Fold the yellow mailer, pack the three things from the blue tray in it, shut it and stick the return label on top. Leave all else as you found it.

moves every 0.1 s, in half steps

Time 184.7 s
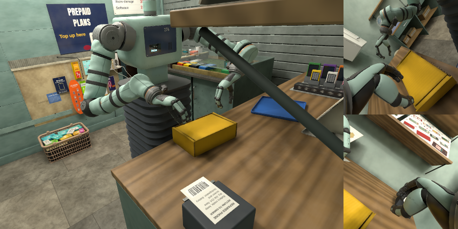C526 R503575396548582470547446430022t513523604i518557605m503558605e407580453 L547576435505600492583501556044t513489604i518433605m504432605e580548517

R485486412471510497500t500498500 L516492555t500489500i500512500m500512500
R485488412471510497500i500501500m500501500e499488473 Lt500490500i500512500m500512500
R485488409471510497500e505490475 Lt500491500i500512500m500512500
R485488409471510497500e514496480 Lt500491500i500505500m500505500
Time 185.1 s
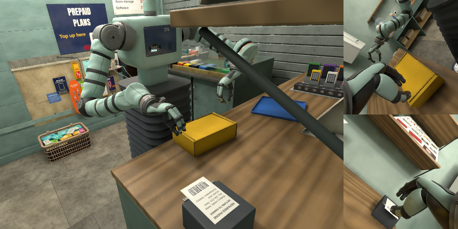C526 R500572375547573450541432439025t513521604i518558605m503558605e407577447 L548576439504600492584501555018t513478604i518447605m504446605e583548522

R485486412470510496500e521498484 Lt500494500i500505500m500505500
R486488420471510497500 Lt500497500m500503500
R492492454483506499500 L501496506t500501500i500501500m500501500
R497496487 Lt500493498i500505498m500503499
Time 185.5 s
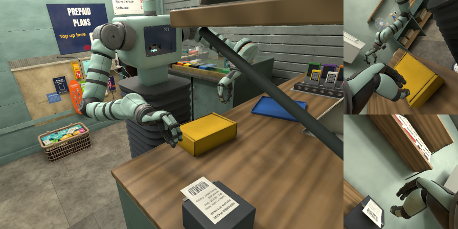C526 R497570361545563437537423449025t513520604i518558605m503558605e411577444 L548576439504600492584501554011t513474604i518450605m504449605e583548522

Lt500498500i500501500m500501500
Lt500496499i500503499m500502499
Lt501491497i499506498m500504499
Lt500501500i500499500m499500500
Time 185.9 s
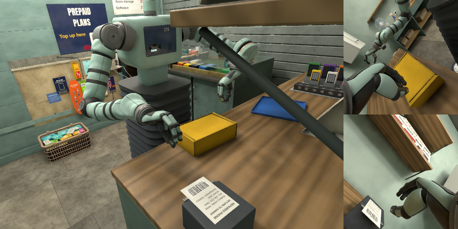C526 R497570361545563437537422449025t513520604i518558605m503558605e411577444 L548576440504600492584501554004t513469603i518453604m504451605e583548523

L500498500t500498500i500501500m500501500
L500498500t499505502i501495502m500498501
hold
hold
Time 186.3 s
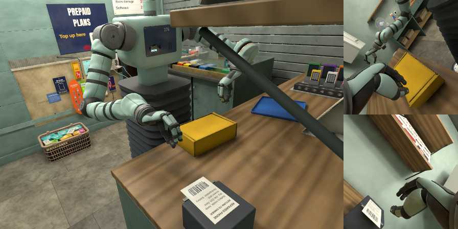C526 R498570361545563437537422449025t513520604i518558605m503558605e411577444 L548576439504600492584501554007t513470604i518451605m504451605e583548522

Li500499500
hold
R503516500497500497500
R507548495491502492500
R512568489486502491500
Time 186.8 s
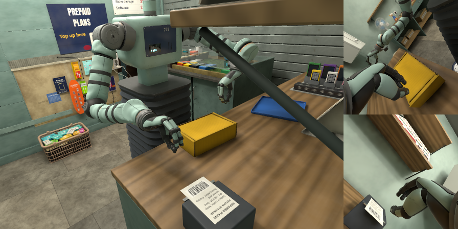C526 R498575360547560435534420451025t513520604i518558605m503558605e415580448 L548576439504600492584500554008t512471604i518450605m504451605e583548522

R516572484488500493500
R523566475492500494500
R532552462495500496500
R534532456
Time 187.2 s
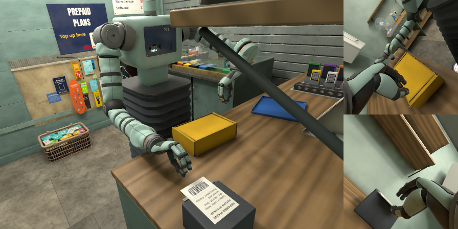C526 R504590353549553431531415457025t513520604i518558605m503558605e433584453 L548576439504600492584501555008t512471604i518450605m504451605e583548522

R530514457
R521502471 L499498502
R509496489
hold
